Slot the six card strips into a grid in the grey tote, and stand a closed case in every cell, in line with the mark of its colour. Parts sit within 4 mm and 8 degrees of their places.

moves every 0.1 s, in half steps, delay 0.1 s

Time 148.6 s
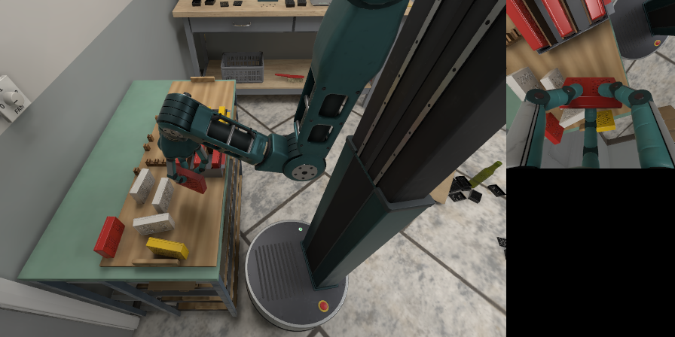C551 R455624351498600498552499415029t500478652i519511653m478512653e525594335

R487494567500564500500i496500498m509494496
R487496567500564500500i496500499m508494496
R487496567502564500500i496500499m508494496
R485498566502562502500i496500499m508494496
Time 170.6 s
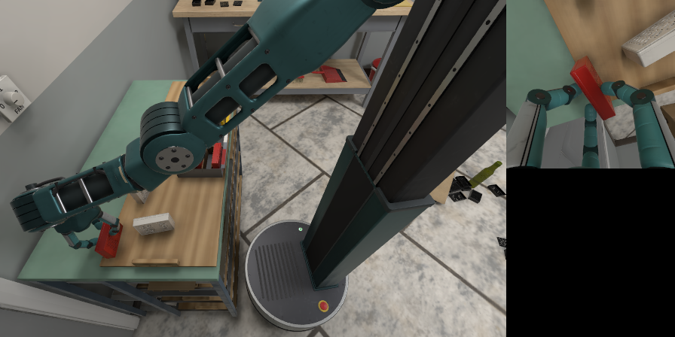C551 R399644315500600500559500419031t500478653i522513653m480511653e468562317

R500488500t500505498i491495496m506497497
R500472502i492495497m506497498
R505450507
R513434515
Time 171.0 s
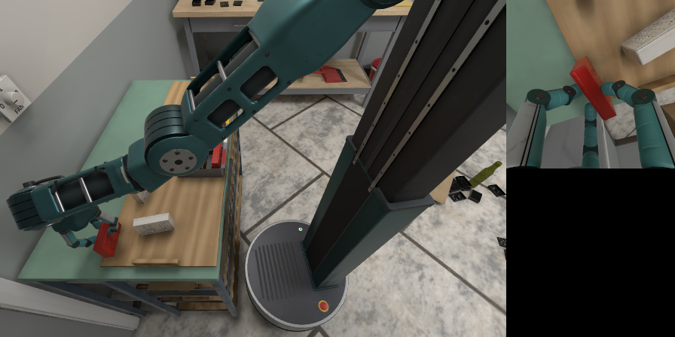C551 R399642315500600500559500419027t500480652i522513653m483510652e470564317

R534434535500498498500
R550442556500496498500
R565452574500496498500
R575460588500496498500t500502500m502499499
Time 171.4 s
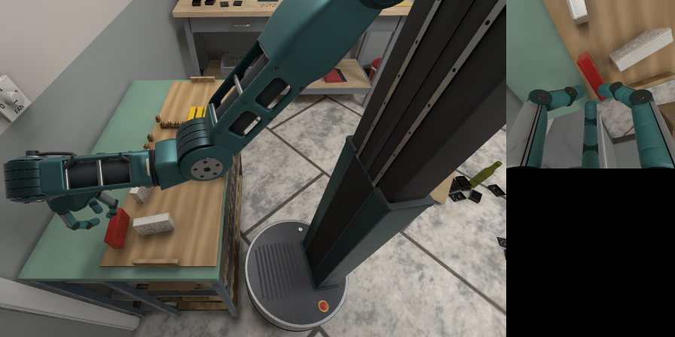C551 R405629322500600500560500420018t500482651i516509651m487508651e480575322

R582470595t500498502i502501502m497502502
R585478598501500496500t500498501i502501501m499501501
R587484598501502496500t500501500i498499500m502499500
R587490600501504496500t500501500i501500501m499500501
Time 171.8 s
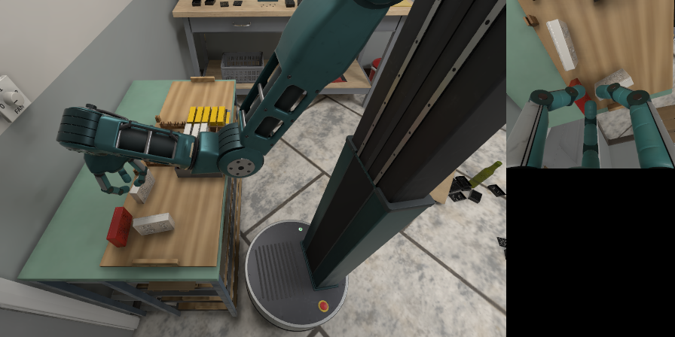C551 R422621341500600500561500421019t500482652i516509651m486508651e494585332

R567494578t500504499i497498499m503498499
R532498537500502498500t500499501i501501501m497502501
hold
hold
